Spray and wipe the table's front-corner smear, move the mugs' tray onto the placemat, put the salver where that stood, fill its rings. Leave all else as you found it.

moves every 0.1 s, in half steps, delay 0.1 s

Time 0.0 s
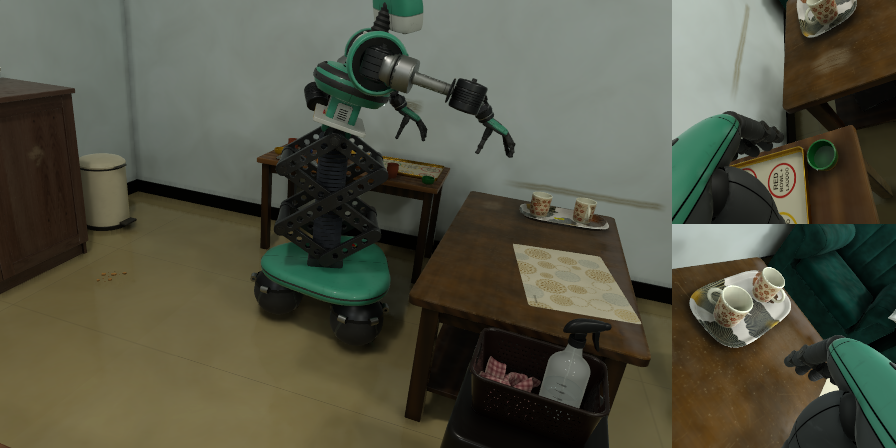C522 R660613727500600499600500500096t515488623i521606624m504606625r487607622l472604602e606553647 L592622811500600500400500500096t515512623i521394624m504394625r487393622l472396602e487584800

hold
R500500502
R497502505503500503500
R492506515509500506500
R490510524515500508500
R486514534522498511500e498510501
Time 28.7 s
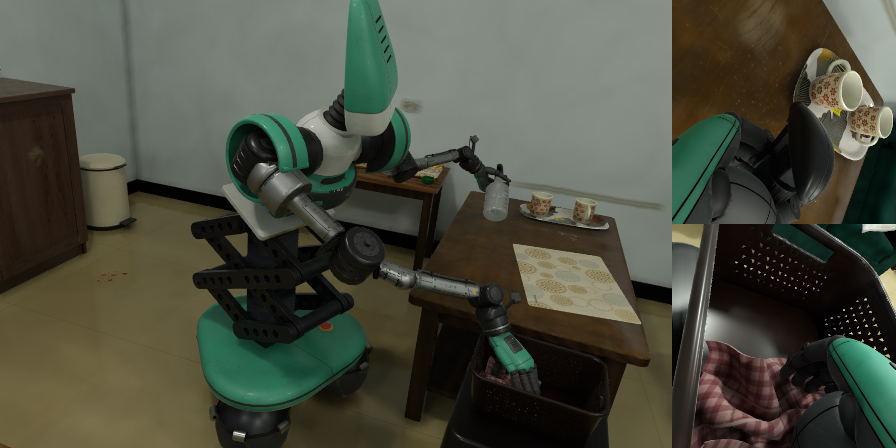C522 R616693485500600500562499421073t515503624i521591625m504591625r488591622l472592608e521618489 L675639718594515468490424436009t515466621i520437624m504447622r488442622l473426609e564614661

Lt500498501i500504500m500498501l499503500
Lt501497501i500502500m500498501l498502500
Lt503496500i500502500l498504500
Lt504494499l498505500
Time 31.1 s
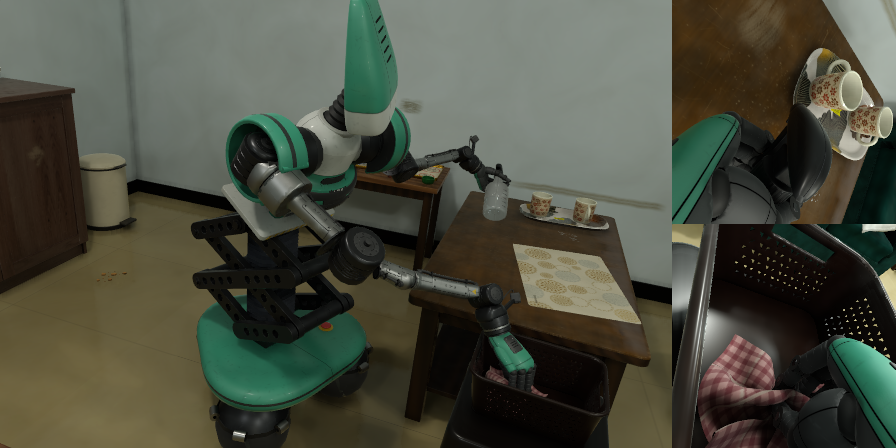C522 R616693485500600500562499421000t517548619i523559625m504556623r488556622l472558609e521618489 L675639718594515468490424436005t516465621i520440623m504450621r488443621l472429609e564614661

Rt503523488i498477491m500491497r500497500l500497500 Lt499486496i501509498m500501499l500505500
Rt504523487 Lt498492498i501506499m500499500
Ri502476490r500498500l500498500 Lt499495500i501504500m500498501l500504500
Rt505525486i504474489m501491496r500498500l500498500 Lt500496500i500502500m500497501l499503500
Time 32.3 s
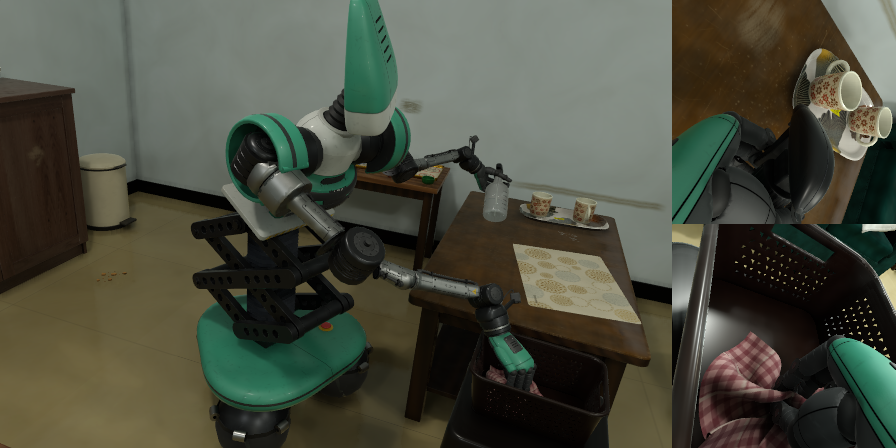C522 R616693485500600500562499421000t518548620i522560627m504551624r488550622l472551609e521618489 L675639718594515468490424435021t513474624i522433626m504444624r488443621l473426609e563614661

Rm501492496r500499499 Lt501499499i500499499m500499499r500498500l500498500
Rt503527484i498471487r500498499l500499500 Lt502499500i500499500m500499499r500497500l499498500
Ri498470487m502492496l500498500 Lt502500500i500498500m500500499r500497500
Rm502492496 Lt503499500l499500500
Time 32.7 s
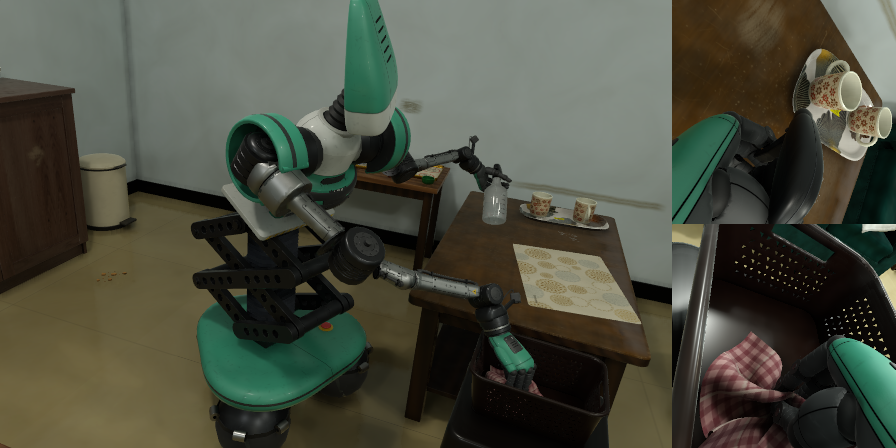C522 R616693485500600499562499421000t517549621i521561627m503550624r488548621l472550609e521618489 L675639718594515468490424435027t511477623i522431625m504440624r488441621l474421609e563614661

Li499499500
Rm501491495 Lt503497500m501503499r500499500l499502500
Lt503497500
Rt502528483m500491495 Lm501504499l499502501
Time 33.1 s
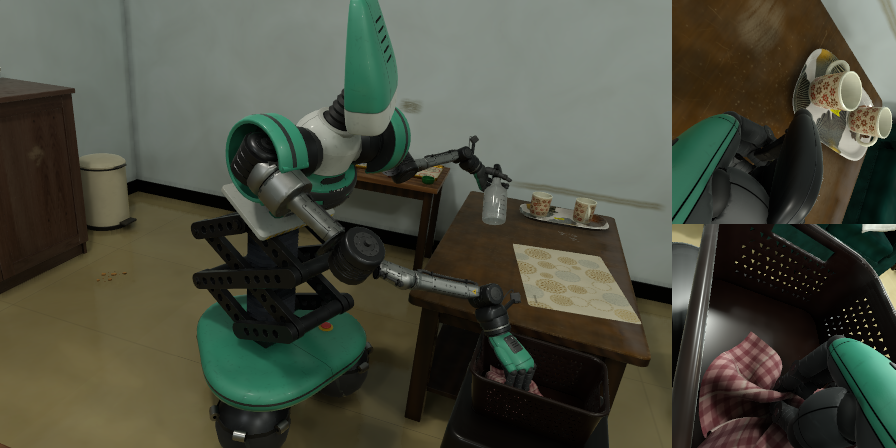C522 R616693485500600499562499421000t519548621i522561627m505551625r488547621l472549609e521618489 L675639718594515468490424435028t512477623i521429625m504439624r488439621l474421609e563614661

Lt503497500i500501500l499502501
Ll499503501
Lt502496500m500505499
Ri497469487 Li500502500m500505498
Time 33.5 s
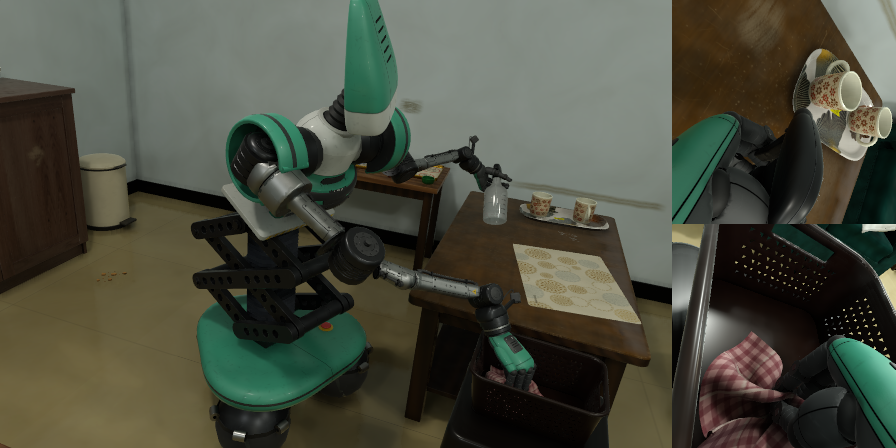C522 R616693485500600499562499421000t518548621i522561627m504550624r488547621l472549609e521618489 L675639718594515468490424435028t514477623i521429625m504439624r488439621l474421609e563614661

Ll499503500
Lt501496500l499504500
Rm501491495 Lt501495499
Ll498503500
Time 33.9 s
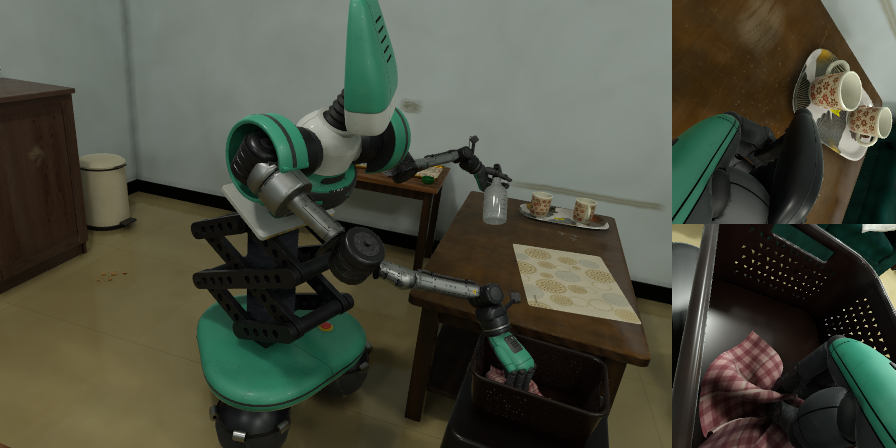C522 R616693485500600499562499421000t518548621i523560628m504550624r488547621l472549609e521618489 L675639718594515468490424435026t514477623i522430625m504441623r488439621l474421609e563614661

hold
Rt503528483i496469486 Lm500504499
Li500501499l498503501
L495496503497498505500
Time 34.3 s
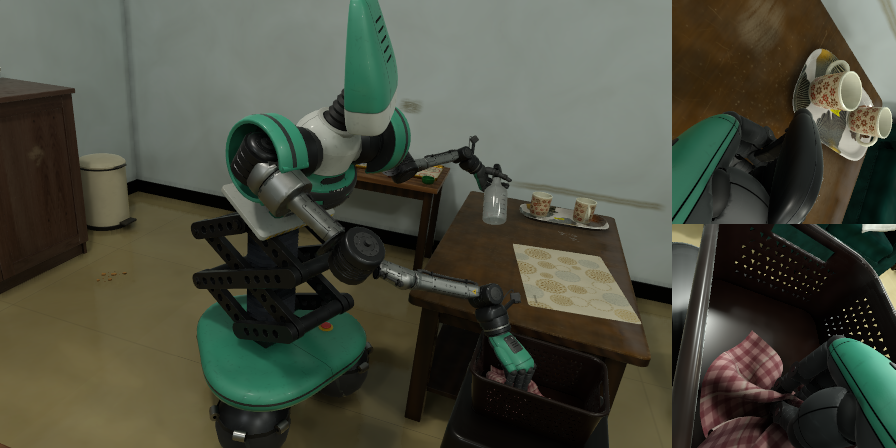C522 R616693485500600499562499421000t518549621i523560628m503547623r488547621l472549609e521618489 L675639718594515468490424435025t514475623i522430625m504441623r488439621l473422609e563614661

L490498508496496516500
L486498509497496522500t501497500
L484498509496496524500
L483498510497496522500
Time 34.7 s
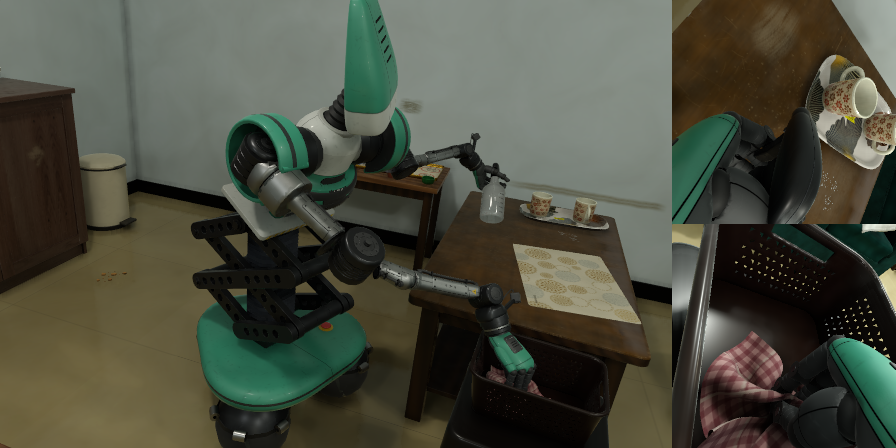C522 R616693485500600499562499421000t518549621i523560628m503547623r488547621l472549609e521618489 L673640720593523470498423436024t514475623i522431625m503441623r488439621l473422609e563612662

L485498511497496522500i500500501
L488498507498498518500
L493496503500500510500t500496501m501504499
hold
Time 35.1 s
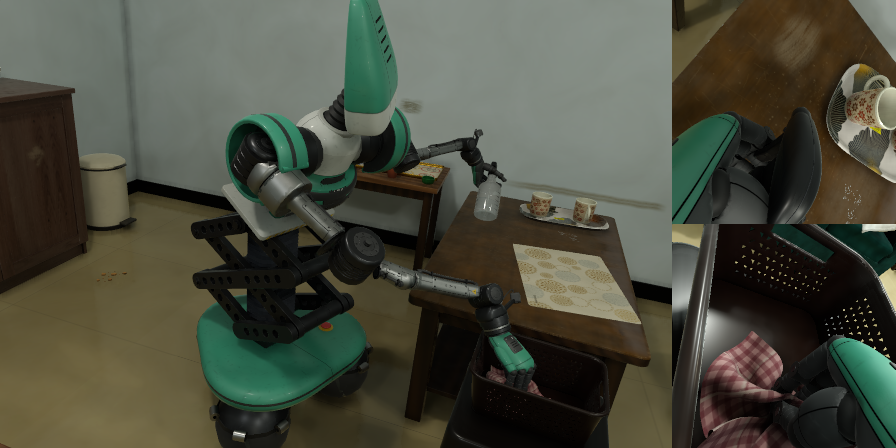C522 R616693485500600500562499421000t518549621i523560628m503547623r488547621l472549609e521618489 L670641722589537472512424436025t514476623i522430625m503441623r488439621l473422609e565607664

L498498500498500501500t500496500l499503500
Lt502492499i499504499m501500500l498501500
Lt504478494i499512497m501503499l499501500
Lt505466488i499519495m501507498l499503500
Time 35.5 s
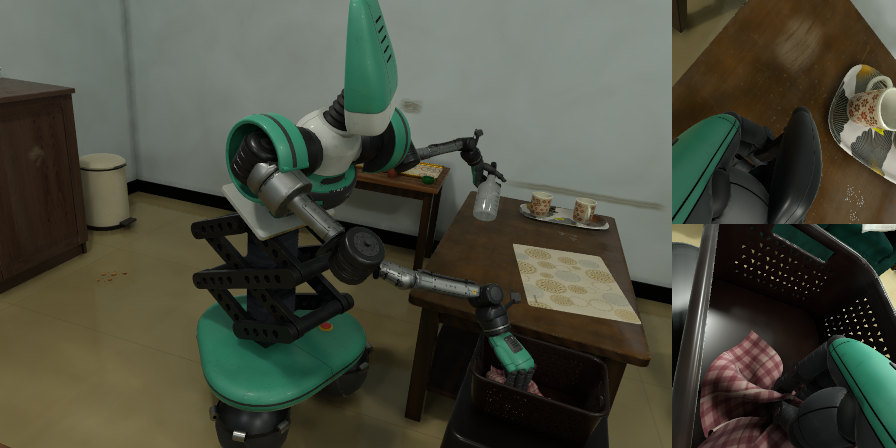C522 R616693485500600499562499421000t518549621i523560628m503547623r488547621l472549609e521618489 L670641722589537472512424436025t513475623i521431625m504440624r488439621l473421609e565606664

Lt505466486i499520494m500510496l499505500
Lt503474489m500509496r499501500l498507501
Lt501481492i500511496m500505498r499502500l498509501
Lt499485495i500509498m500501501l498510501
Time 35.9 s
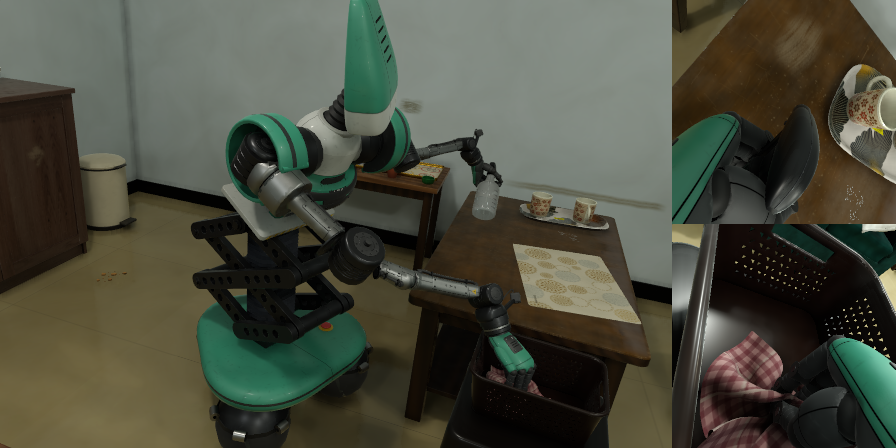C522 R616693485500600499562499421000t518549621i523560628m503547623r488547621l472549609e521618489 L670641722589537472512424436000t518457618i520442622m504449620r488439621l474419609e565606664

Lr500501500
hold
hold
Lt499483494i501510497m500501499l499509500
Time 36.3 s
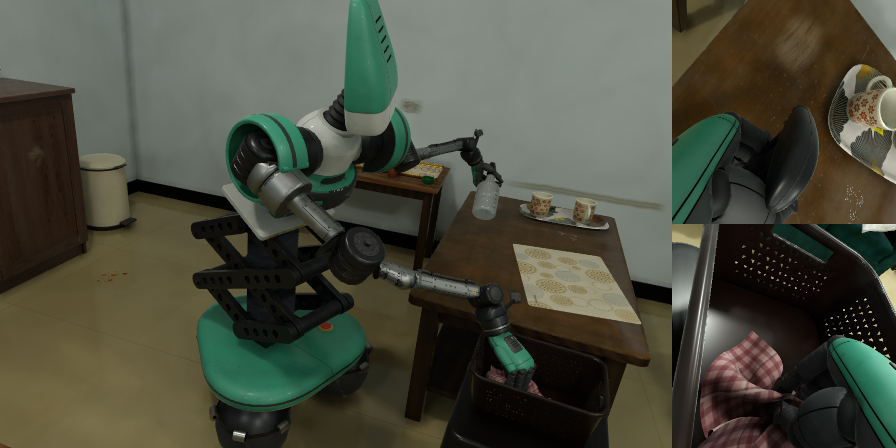C522 R616693485500600499562499421000t518549621i523560628m503547623r488547621l472549609e521618489 L670641722589537472512424436000t517459619i520441623m504449622r487441621l473420609e565606664

hold
L499496498
Lt498483493l499509501
hold
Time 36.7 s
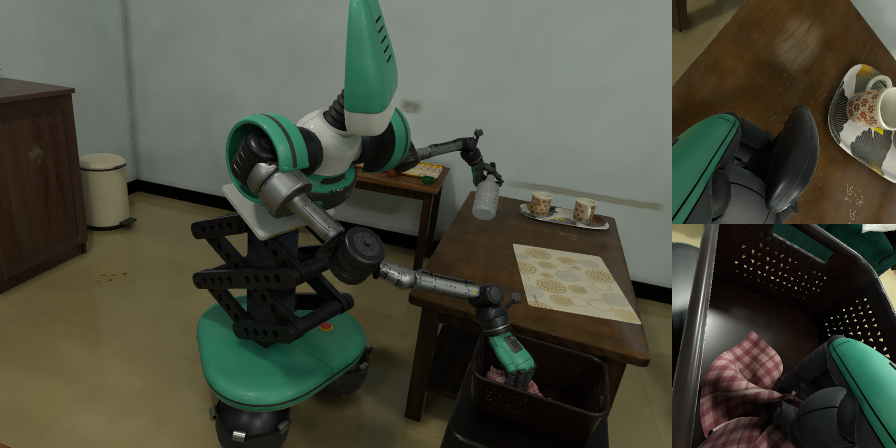C522 R616693485500600499562499421000t518549621i523560628m503547623r488547621l472549609e521618489 L670641722589537472512424436000t516459620i521441622m504449621r487441621l474421608e565607664

hold
Lt498486495i500507498l499504501
Lt496494499i500503500m500498501
Lt496499501i500500501m500497501l499503500
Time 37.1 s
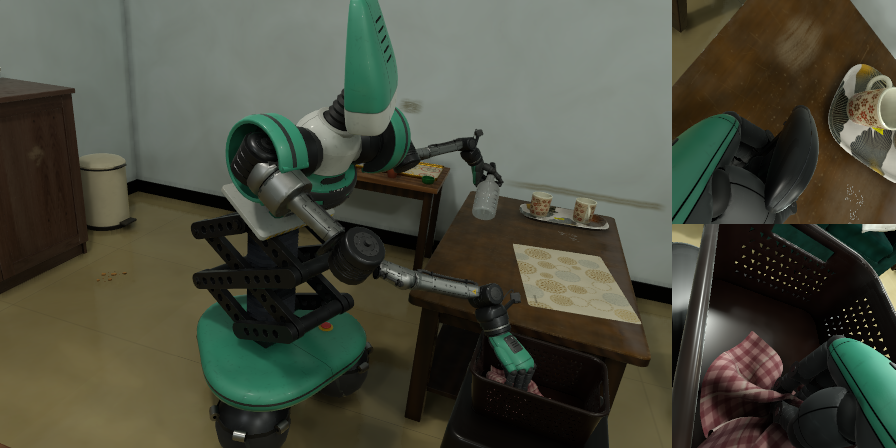C522 R616693485500600499562499421000t518549621i523560628m503547623r488547621l472549609e521618489 L670641722589537472512424436000t515459619i521441622m504449621r487441621l474419609e564607664

Lt496501501i501499501m500497501l499503500
Lt498500501i501500501m500498501
Lt500499500i501501500
Lt501498500i500501500l499504501
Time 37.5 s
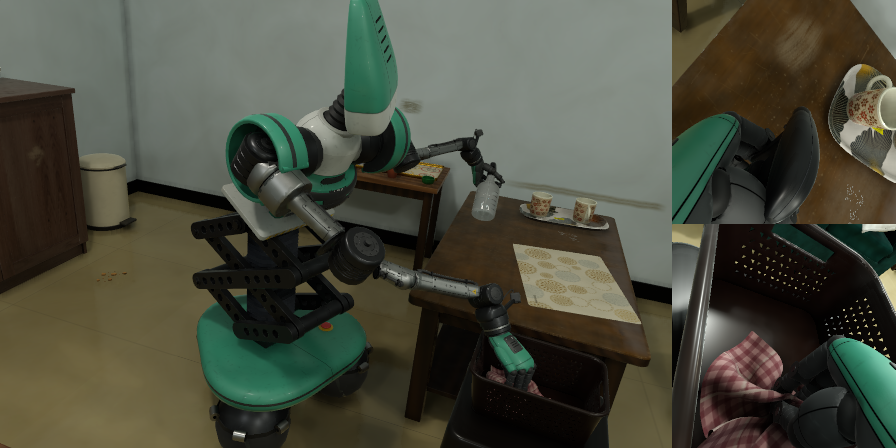C522 R616693485500600499562499421000t518549621i523560628m503547623r488547621l472549609e521618489 L670641722589537472512424436014t511468623i522436625m504443623r487441621l474419608e564607664

L500494482500502500500t502497500i500501500m500501499l498505501e485504505
L500490457503508495500t502497500e464520506
L499488432509514490500i500501500
L500482412513516487500
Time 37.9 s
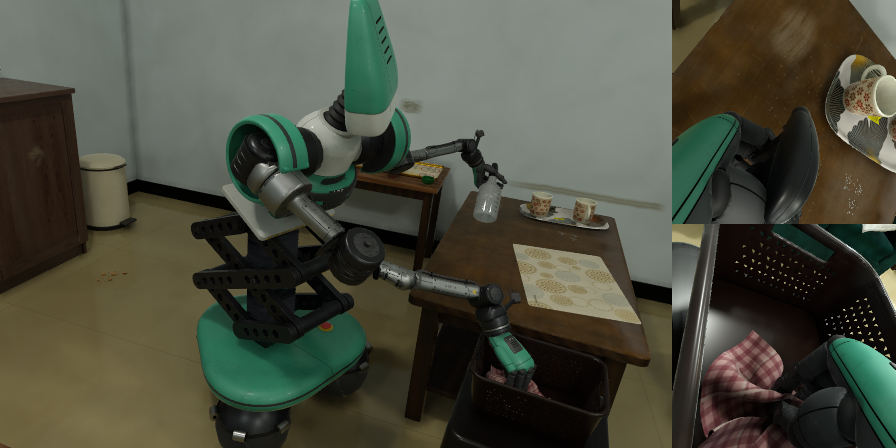C522 R616693485500600499562499421000t518549621i523560628m503547623r488547621l472549609e521618489 L670640716589535470507425434019t512471623i522434625m504442624r487441621l473420609e560609665

L501480400513518487500
L502480396514520485500t502496499
L504480396514522485500
L504480396514522485500
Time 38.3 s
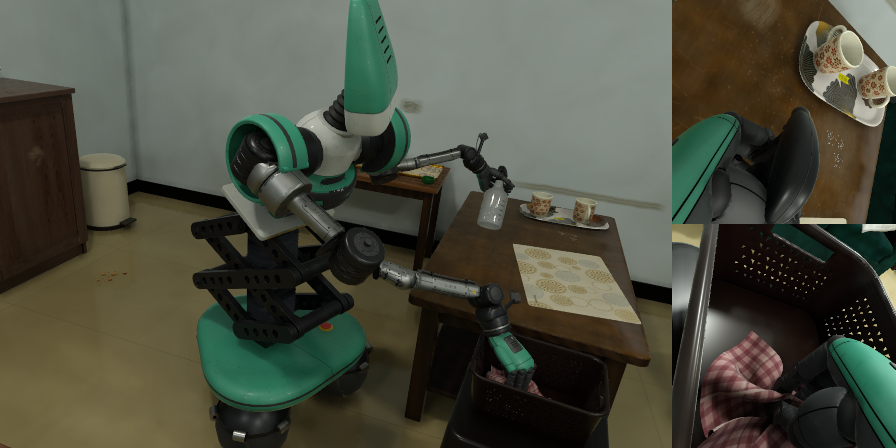C522 R616693485500600500562499421000t518549621i523560628m503547623r488547621l472549609e521618489 L670636694588529462490434425019t512471623i522433625m504441624r487441621l473421609e548618663

L504480396514522485500l499504500
L501482398514520485500t501497500e474518488
L501482398514520485500e478516489
L501482398514520485500e484516488
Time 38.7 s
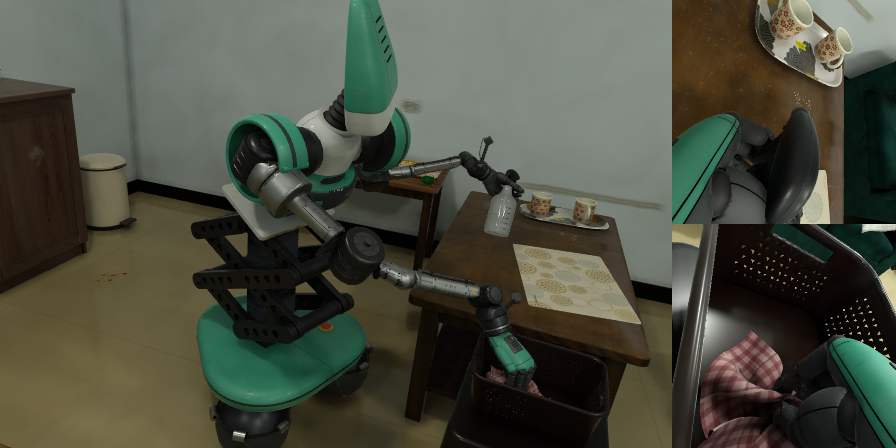C522 R616693485500600499562499421000t518549621i523560628m503547623r488547621l472549609e521618489 L671632671585524453471446421020t513472623i522433625m504441624r487441621l473422609e542624660

L503482398514520485500m500504499l500504501e491516488
L503480398514520485500e495514486
L501480398516520485500e499516485
L501480398516520485500l500502500e503516486
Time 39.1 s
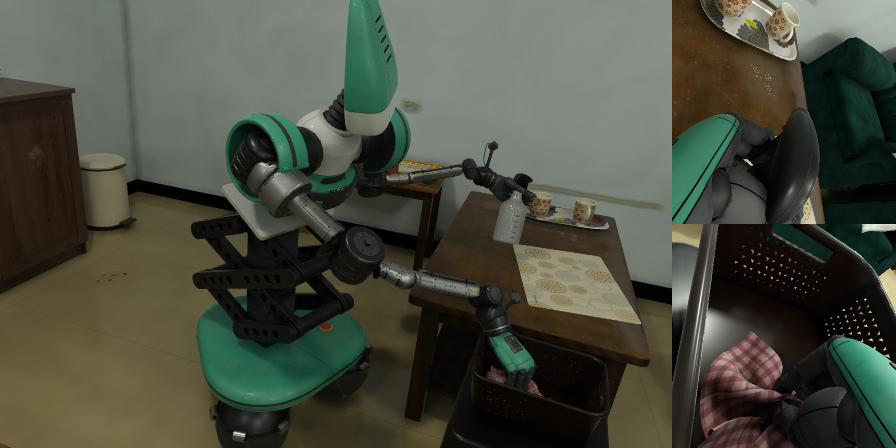C522 R616693485500600499562499421000t518549621i523560628m503547623r488547621l472549609e521618489 L672628648580520443453460421020t513472623i522433625m504441624r487441621l473423609e539628656

L503482398516520485500e509514486
L503480398516520485500e513514487
L501480400514520485500e516514485
L501482400514520485500e520512484
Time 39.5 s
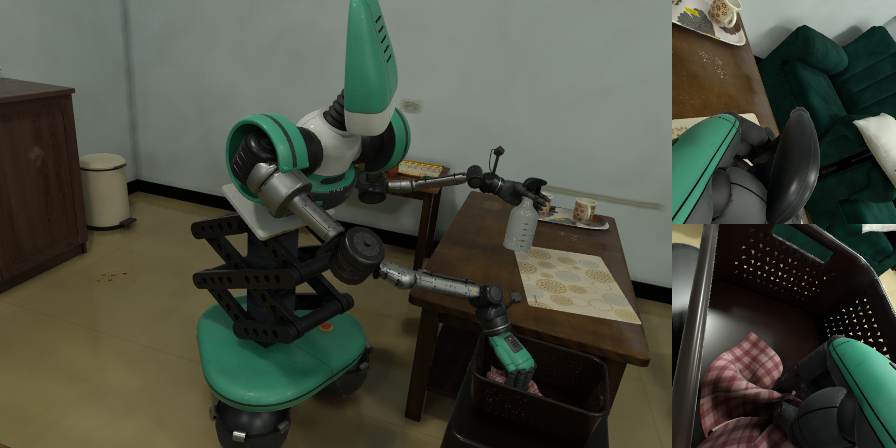C522 R616693485500600500562499421000t518549621i523560628m503547623r488547621l472549609e521618489 L672625625573518434438477425020t513472623i522433625m503441624r487441621l473423609e541632652

L502482412513518487500e522508487
L501486433511514490500e519506490
L501490459507508496500e512504494
Le506498501
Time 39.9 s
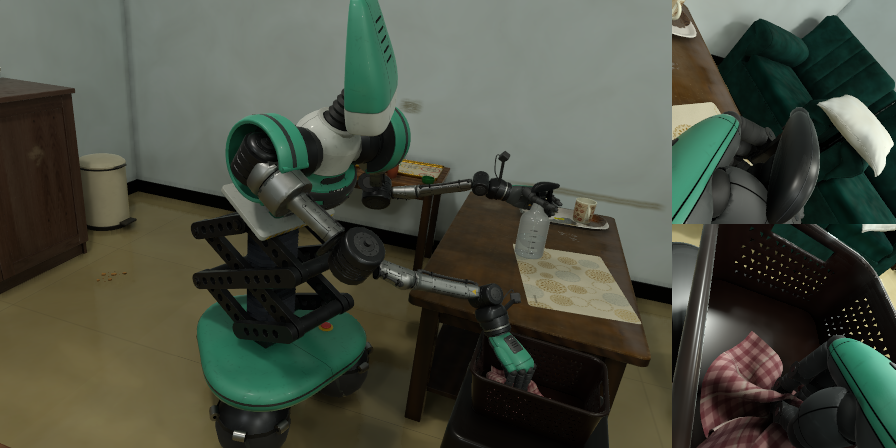C522 R616693485500600500562499421000t518549621i523560628m503547623r488547621l472549609e521618489 L673622608567518428428489431020t513472623i522433625m503441624r487441621l473424609e545635649

L499496498
L498498501500500500500
hold
hold
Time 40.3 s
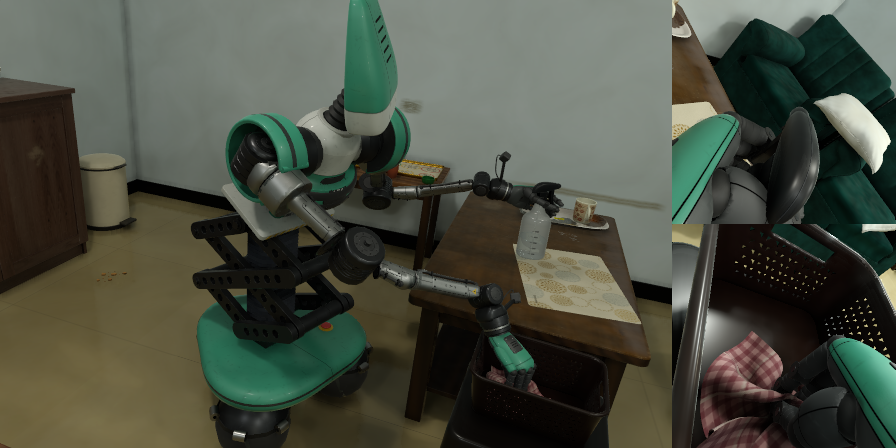C522 R616693485500600500562499421000t518549621i523560628m503547623r488547621l472549609e521618489 L673622607566518427428490431020t513472623i522433625m503441624r487441621l473424609e545635649

R498480500 L495496478502502500500
R498458500 L490496455502504500500
R498436500 L487496431500506500500
R500422500 L485498416500506500500e512524466
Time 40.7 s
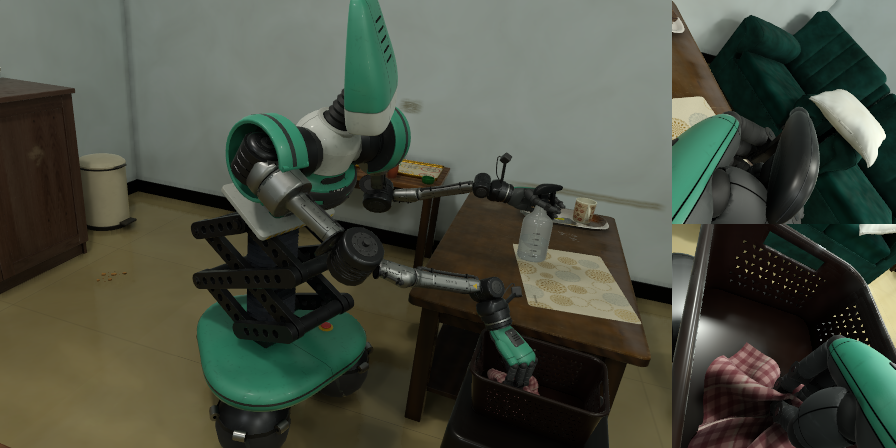C522 R616689485501600499562499421000t518549621i523560628m503547623r488547621l472549609e520617487 L672622602565518427427491433020t513472623i522433625m503441624r487441621l473424609e546636646

R500416500 L483496408502508500500e515522462
R498416500 L481498405502508500500e515522460
R498414500 L481498407502508500500e518520459
R498416500 L483500408502508500500e518520457
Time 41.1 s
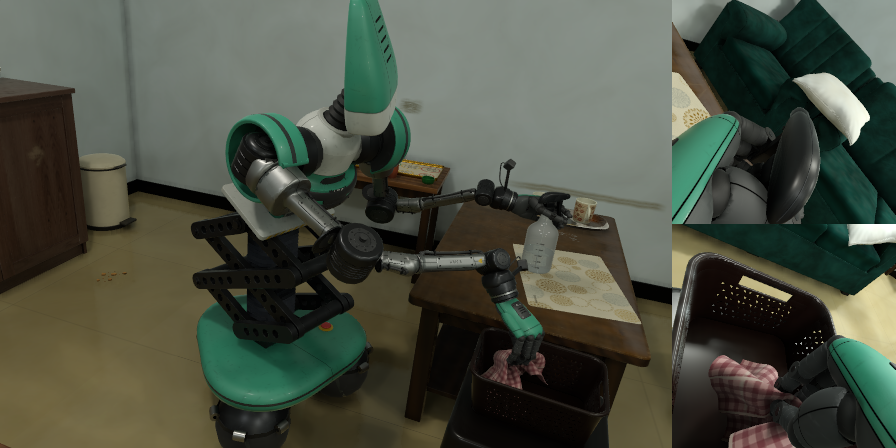C522 R616669485501600499562499421000t518549621i523560628m503547623r488547621l472549609e519612480 L668622579561519423423491437020t513472623i522433625m503441624r487441621l473424609e549642638

R500416502 L483496408502508500500e519518455
R498416501 L483496408502508500500e517516453
R496416499 L483496408502508500500e518514451
R493418496 L483498408502508500500e516512448
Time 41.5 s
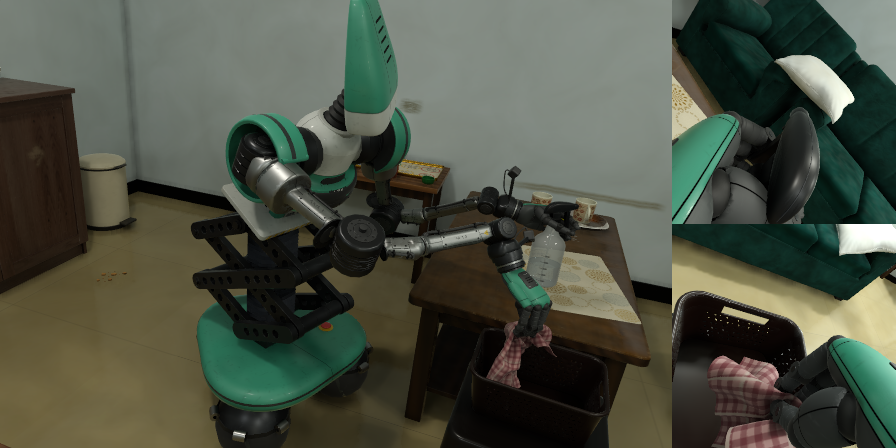C522 R616651485501600499561499421000t518549621i523560628m503547623r488547621l472549609e519606476 L664622559557519420420492441020t513472623i522433625m503441624r487441621l473424609e552646627

R478424487500494500500 L483498408502508500500e516512448
R463434475500486500500 L483498408502508500500e516510448
R441454462500476500500e439488434 L481496407502508500500e515508446
R425470452500470500500e414494427 L480496409502508500500e513504444
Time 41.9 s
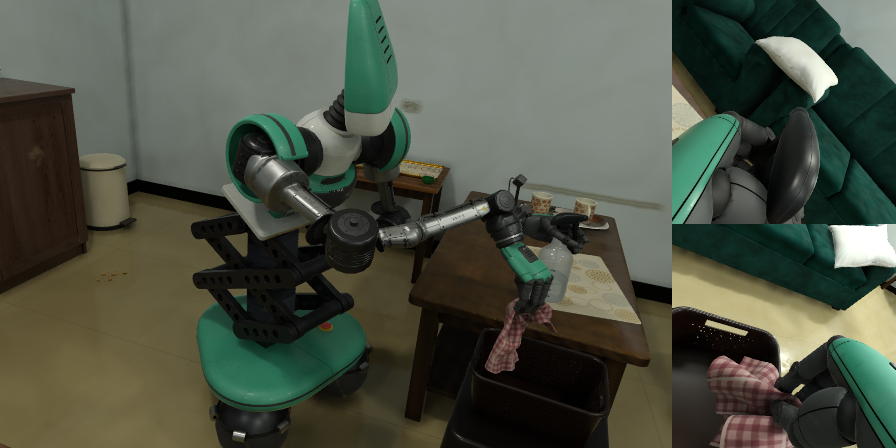C522 R610636482501600499567499426000t518549621i523560628m503547623r488547621l472549609e516600469 L660622538552520417416492446020t513472623i522433625m503441624r487441621l473424609e556649615

R416482446501468502500e403500432 L481496407502508500500e514500448
R416484447501466502500e397500441 L483498408502508500500e529494462
R416484447500466500500e395496449 L484498410502508500500t501495500m501504498l501501500e529492462
R420486448500468500500t503528483e397492459 L484498412502508500500e531490462
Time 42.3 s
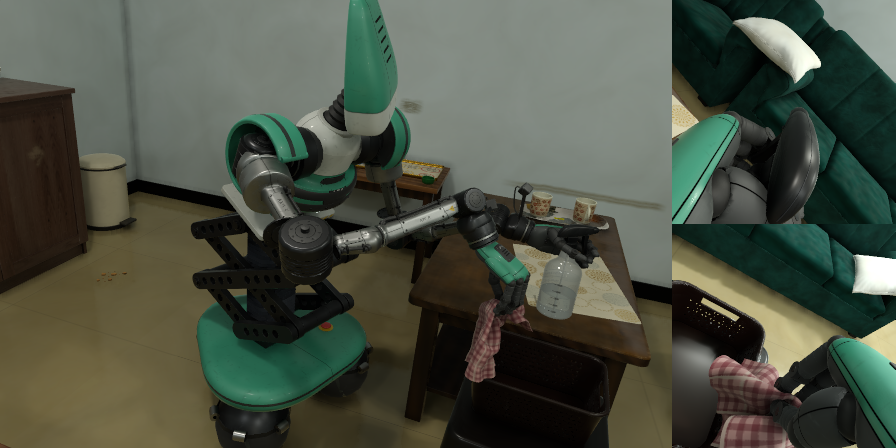C522 R592631470501600499583499445000t518549621i523560628m503547623r488547621l472549609e496600454 L657622518547521414413493451020t513472623i522433625m503441624r487441621l473424609e560649604

R432488455502474500500 L482496410502508500500e533486463
R450488468502482500500 L482496410502508499500e537480464
R473494483500490502500 L482498410502508500500e540478462
R491498496 L484498410502508500500e544474463
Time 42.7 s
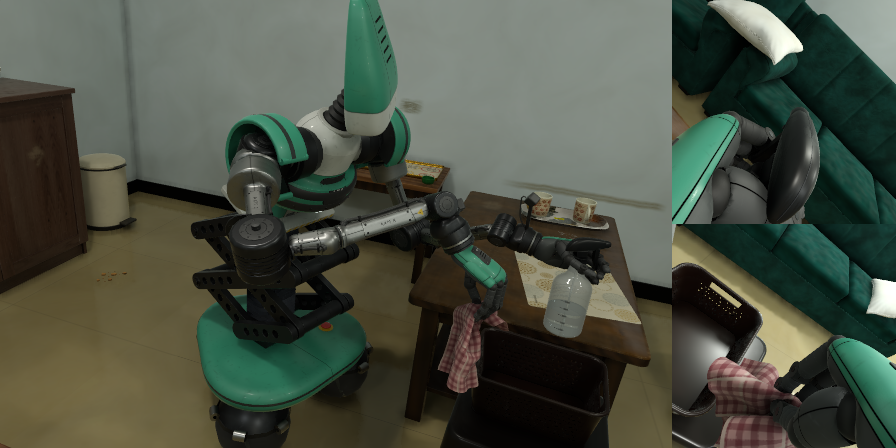C522 R579629462501600500591499459000t518549621i523560628m503547623r488547621l472549609e477598448 L653622497542521412410494456020t514473624i522433625m504442624r487441621l473424609e567646595

L484500410502508500500e544468461
R500498500 L484500412502508500500e541466458
L485510414502508500500e537466457
L486530421502508500500e518474457
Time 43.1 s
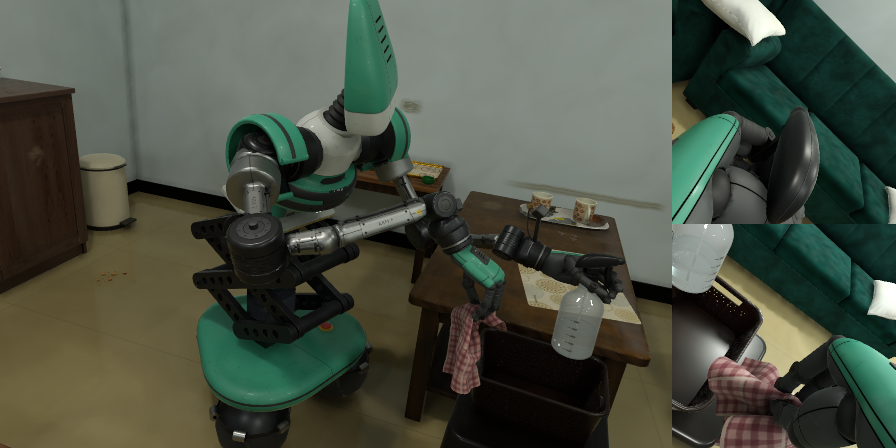C522 R579629461500600499592499460000t518549621i523560628m503547623r488547621l472549609e476597448 L650622479537521410408495461020t514473624i522433625m504442624r487441621l473424609e576639586

L490558444e496490466
L493584470e482504481
L496600489502502500500e477512493
L496600499e479512495
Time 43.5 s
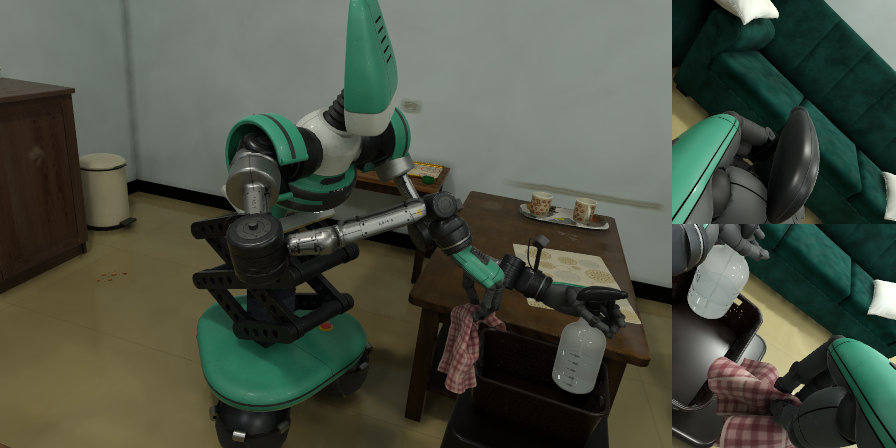C522 R579629461500600499592499460000t518549621i523560628m503547623r488547621l472549609e476597448 L647638466534522409407495464020t514473624i522433625m504442624r487441621l473424609e576636578

L497580503e484508496
L498556501e491504494
L500534502e495500495
L500520502
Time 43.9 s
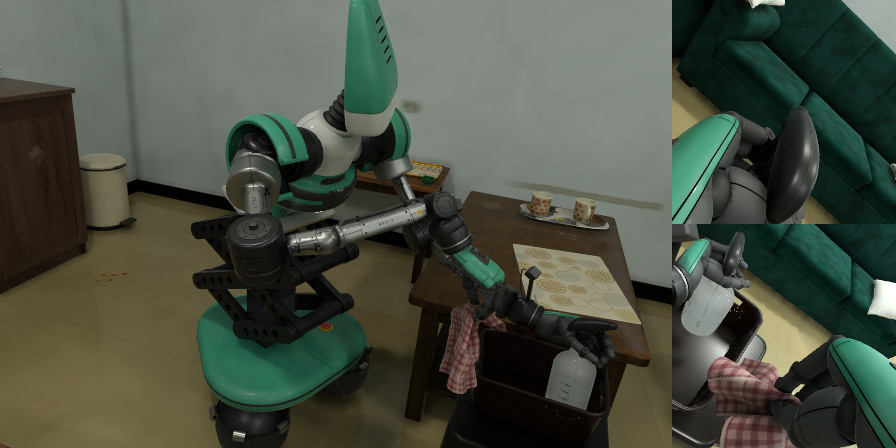C522 R579629461500600500592499460000t518549621i523560628m503547623r488547621l472549609e476597448 L647654466534522408407495464020t514472624i522433625m504442624r487441621l473424609e573638577

L500508502
hold
hold
hold
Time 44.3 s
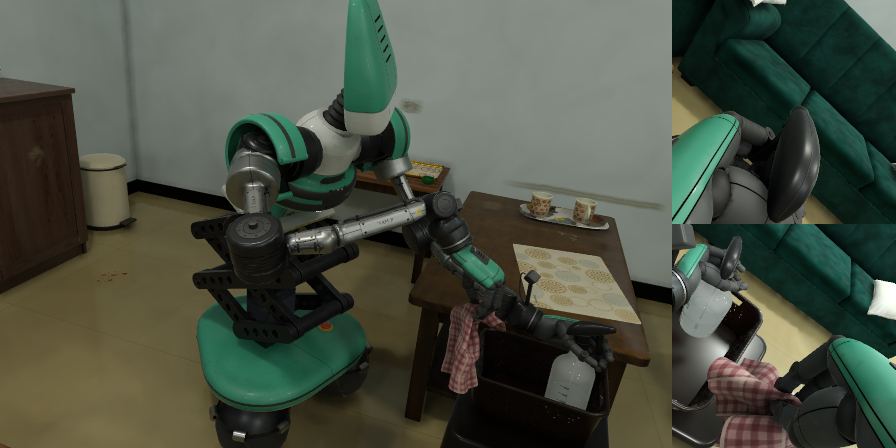C522 R579629461500600499592499460000t518549621i523560628m503547623r488547621l472549609e476597448 L647655466534522408407495464019t515472624i522433625m504442624r487441621l474424609e572638576

L498506500t499496499m500503499l500501500
L498512501t499498500i500501500m500501500
L495516503t500501500i500499500m500499500l500499500
L493518504
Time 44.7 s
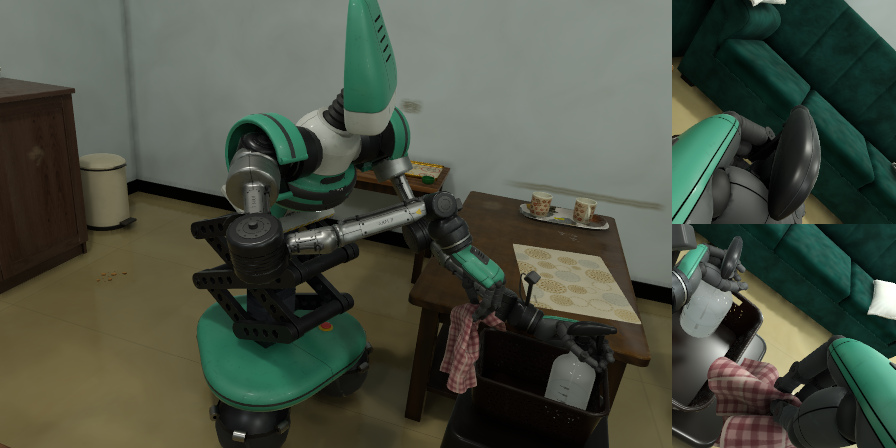C522 R579629461500600499592499460000t518549621i523560628m503547623r488547621l472549609e476597448 L647656466534522408407496464020t515472624i522432625m504442624r487441621l474424609e572638576

Lt500501500m500499500r500498500l500498500
Lt499501500i499500500m500498500r500497500l500498500
L497508503t499503500i499498500m500496500r500495500l500497500
Lt499510500i499492500m500485501r500490500l500490500
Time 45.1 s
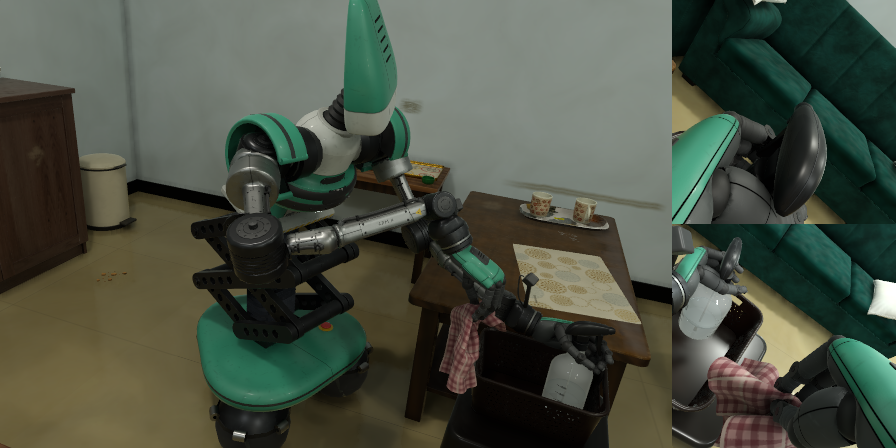C522 R579629461500600500592499460000t518549621i523560628m503547623r488547621l472549609e476597448 L647657466534522409407496465026t515475624i522428625m504440624r488439621l474421609e572638576

Lt500517499i499485499m500484501r500484501l500487499
Lt500523499i498480499m500479501r500479501l499484496
Lt500520500i498478499m500480501r500476500
Lt500516500i499484500m500479500r500479499l499489494
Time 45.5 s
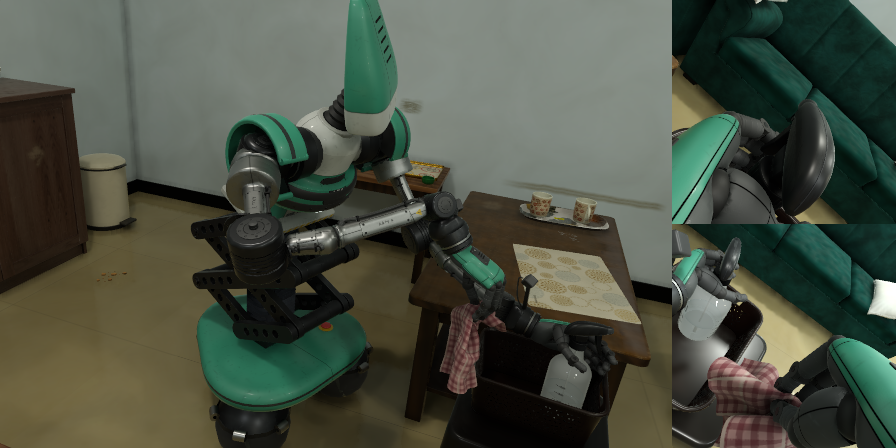C522 R579629461500600500592499460000t518549621i523560628m503547623r488547621l472549609e476597448 L646658466534522409407495464067t515495624i521409625m504419625r488419622l473404607e572639577

Lt500513499i500491500m500480500r500480499
Lt500509499i501495500m500485500r500488500
Lr500493500
Lr500496500l499497498
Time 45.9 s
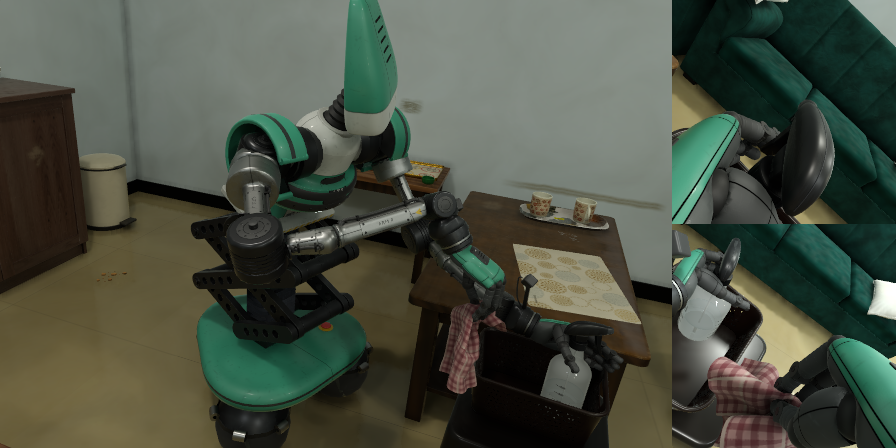C522 R579629461500600499592499460000t518549621i523560628m503547623r488547621l472549609e476597448 L646658466534522409407495464096t515512623i521395624m504395626r487396622l473399604e572639577

hold
hold
hold
L500498502
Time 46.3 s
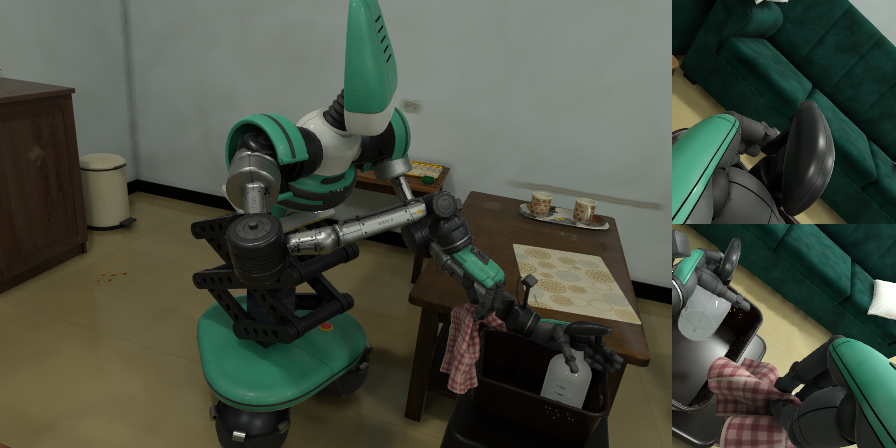C522 R579629461500600499592499460000t518549621i523560628m503547623r488547621l472549609e476597448 L646658466534522409407495464096t515512623i521395625m504394626r487393622l473399604e572639577

L492498515
L486498532
L482494551
L474488566
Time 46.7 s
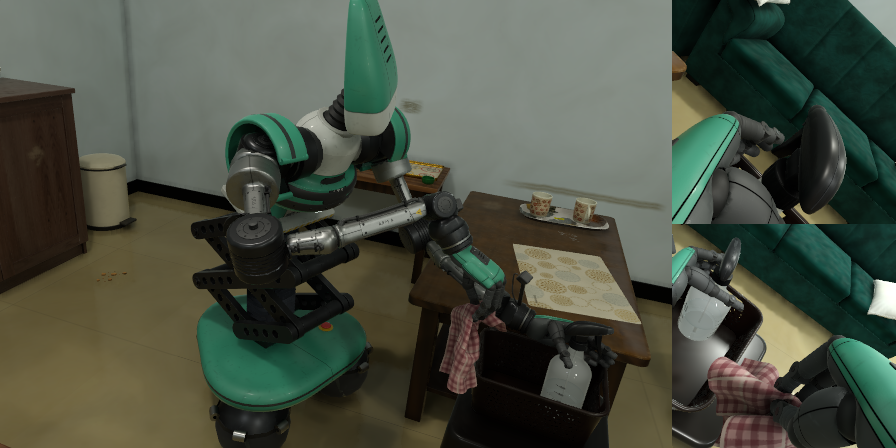C522 R579629461500600500592499460000t518549621i523560628m503547623r488547621l472549609e476597448 L644658471534522409407495464096t515512623i521395625m504394626r487393622l473399604e571641581

L470486575e471530580
L471484580
L481480572507500497500
L492476560515500497500
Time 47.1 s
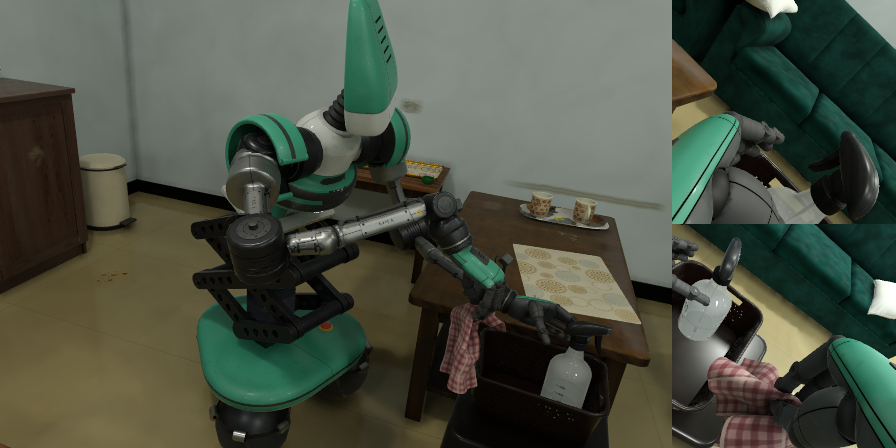C522 R579629461500600500592499460000t518549621i523560628m503547623r488547621l472549609e476597448 L639655488534523409407496464096t515512623i521395625m504394626r487393622l473399604e566646597

L502476546526500496500
L508476535534498496500
L512474527536498494500
L514474528536498494500
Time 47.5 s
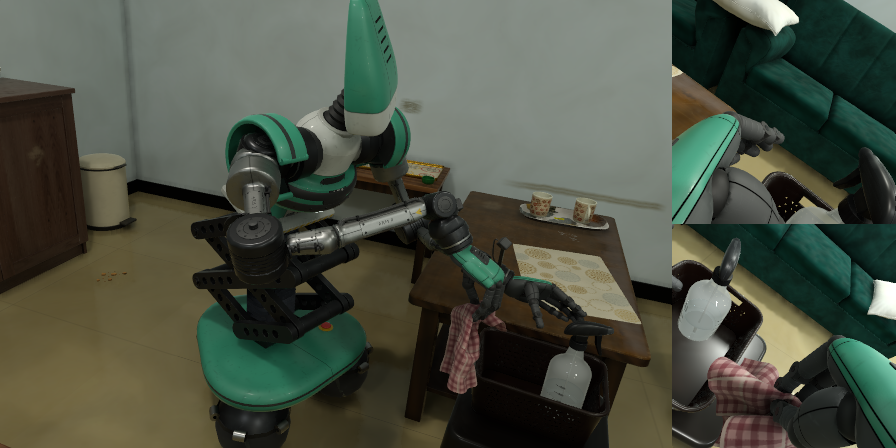C522 R579629461500600500592499460000t518549621i523560628m503547623r488547621l472549609e476597448 L639650497536541416407506463096t515512623i521395625m504394626r487393622l473399604e569645607

L516472528538498495500e540476511
L516472528538500495500
L516474528536500494500
L514474526536498496500
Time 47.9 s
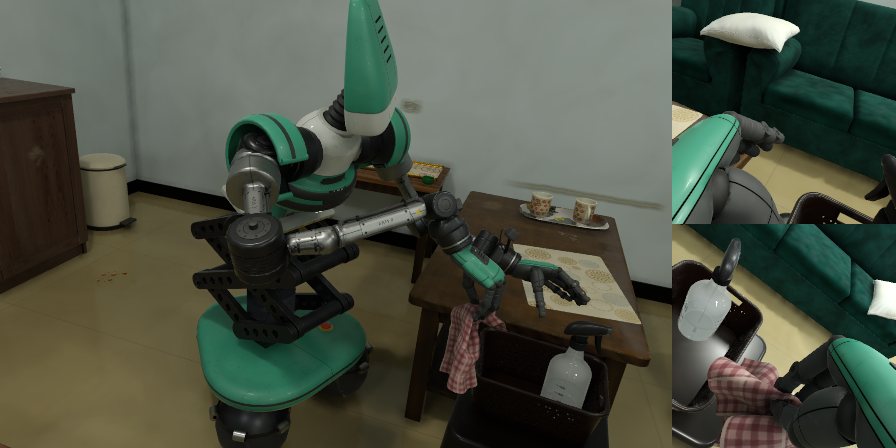C522 R579629461500600499592499460000t518549621i523560628m503547623r488547621l472549609e476597448 L642646504538561431408520467096t515512623i521395625m504394626r487393622l473399604e577640610

L514474526538498496500
L514474526538498495500
L514474528536498494500
L514474528536498496500e530476495
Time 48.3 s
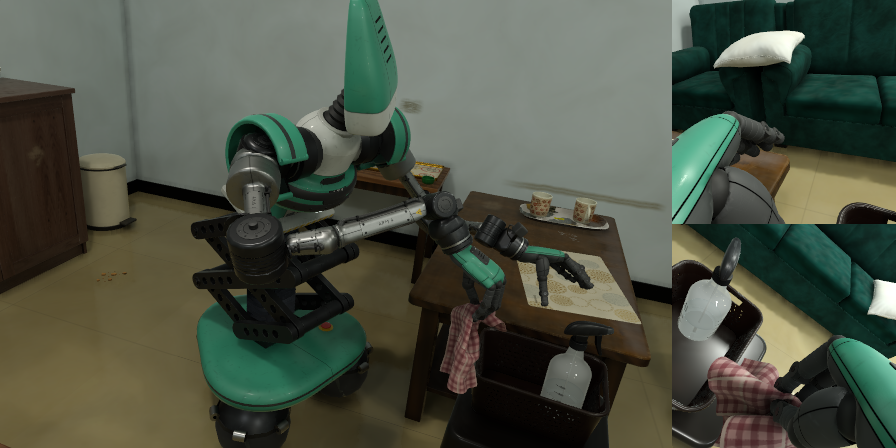C522 R579629461500600499592499460000t518549621i523560628m503547623r488547621l472549609e476597448 L646641511541577451409532473096t515512623i521395625m504394626r487393622l473399604e583636609

L514476526538498496500e530474493
L513478526538498495500
L511478525536498494500
L508480527536498496500
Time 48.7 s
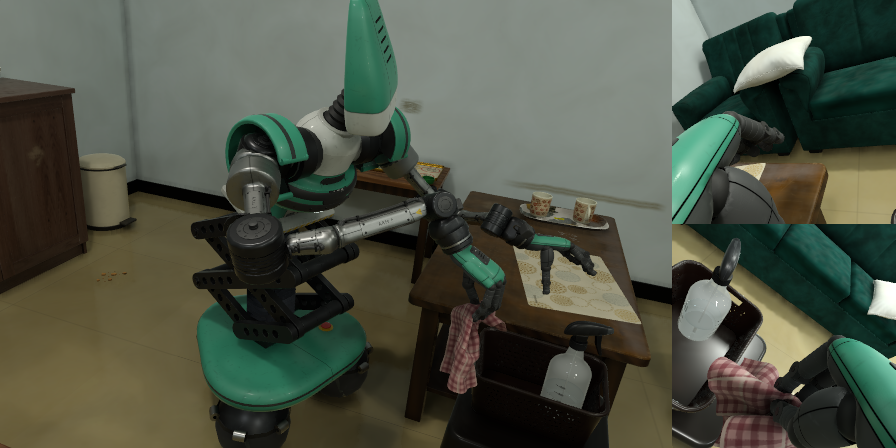C522 R579629461500600499592499460000t518549621i523560628m503547623r488547621l472549609e476597448 L648637517544585471410540482096t515512623i521395625m504394626r487393622l473399604e589631607

L502482525538500496500
L498482524536502496500i500499500m500501500r500501500
L496484524527510500500
L497490522515518506500i500501500m500500499r500502500l499497499
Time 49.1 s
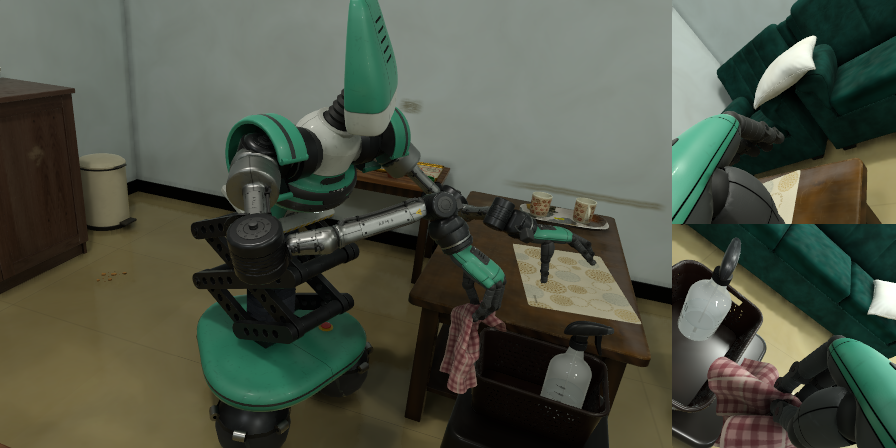C522 R579629461500600499592499460000t518549621i523560628m503547623r488547621l472549609e476597448 L649633523547588495412546494096t515512623i521395625m504394626r487393622l473399604e593627605

L497492522507526512500t500499500i500501500m500501499r500501500
L495492521504530517500t500498501m500502500r500501500l500499499e507476559
L495492521500532518500
L493492521500534516500t500498501i500501501r500501500
